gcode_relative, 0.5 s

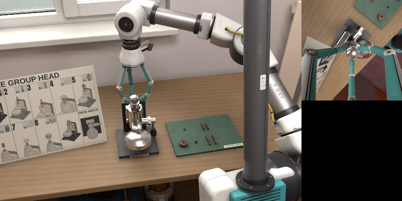R 569 180 220, 0 1 -100, -100 1 0, 38, tips 0 -25 200, 22 13 200, -22 13 200. Base. Camera -351 365 928, 76 -20 -61, -27 -96 -2

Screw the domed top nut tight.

G91 G1 X-0.4 Y0.5 Z-0.2 A0.5 B-0.2 C56.9 S37.6
